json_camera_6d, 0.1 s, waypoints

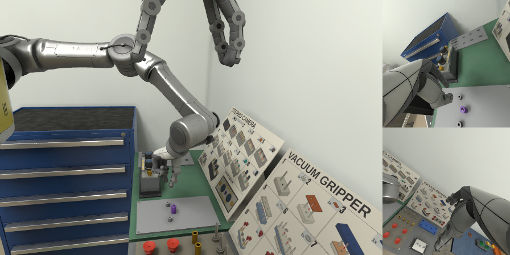R -10 -100 324, -4 95 32, 98 -2 19, 104, tips 9 -10 133, 25 112 135, 7 113 135, -11 113 131. L -74 170 767, -5 94 33, 64 28 -72, 7, tips 16 -32 133, 17 -64 133, 7 -47 79, -11 -44 70. Base. Camera 509, 4 -95 -32
{"right": {"position": [-0.010, -0.100, 0.324], "rotation": [-0.185, -0.326, 0.927, 0.982, -0.022, 0.189], "gripper": 0.104, "thumb": [0.009, -0.010, 0.133], "index": [0.025, 0.112, 0.135], "middle": [0.007, 0.113, 0.135], "ring": [-0.011, 0.113, 0.131]}, "left": {"position": [-0.074, 0.170, 0.767], "rotation": [0.767, -0.175, 0.617, 0.640, 0.278, -0.716], "gripper": 0.007, "thumb": [0.016, -0.032, 0.133], "index": [0.017, -0.064, 0.133], "middle": [0.007, -0.047, 0.079], "ring": [-0.011, -0.044, 0.070]}, "base": [0.000, 0.000, 0.000]}

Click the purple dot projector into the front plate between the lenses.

{"right": {"position": [-0.010, -0.100, 0.324], "rotation": [-0.186, -0.325, 0.927, 0.982, -0.022, 0.189], "gripper": 0.104, "thumb": [0.009, -0.010, 0.133], "index": [0.025, 0.112, 0.135], "middle": [0.007, 0.113, 0.135], "ring": [-0.011, 0.113, 0.131]}, "left": {"position": [-0.063, 0.192, 0.756], "rotation": [0.696, -0.208, 0.687, 0.717, 0.254, -0.649], "gripper": 0.000, "thumb": [0.016, -0.044, 0.130], "index": [0.018, -0.056, 0.131], "middle": [0.007, -0.047, 0.077], "ring": [-0.011, -0.044, 0.068]}, "base": [0.001, 0.000, 0.000]}
